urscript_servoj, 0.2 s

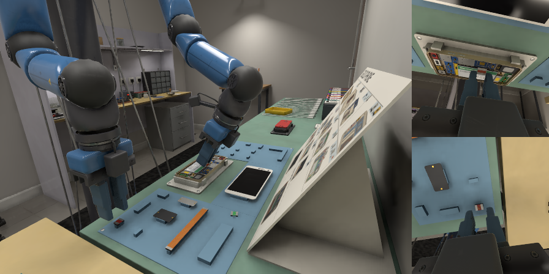R joints 13 -15 99 0 -84 -13, 331 -275 40, 0 0 -100, 0 -100 0, 23. L joints -30 26 45 14 -97 29, 383 -26 49, -50 1 -87, 0 -100 0, 14. Torso joints 831. Base. Camera 666 -489 282, -49 82 -30, 86 50 -4
servoj([0.2315, -0.2536, 1.7227, -0.0008, -1.4689, -0.2290]) # right
rq_move(193) # right
servoj([-0.5307, 0.4501, 0.7848, 0.2518, -1.6911, 0.4991]) # left
rq_move(216) # left
set_torso([0.831])
set_base([0.000, 0.000, 0.0000])

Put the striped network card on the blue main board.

servoj([0.2324, -0.2537, 1.7226, 0.0000, -1.4688, -0.2299]) # right
servoj([-0.5300, 0.4505, 0.7804, 0.2576, -1.6876, 0.4958]) # left
rq_move(222) # left
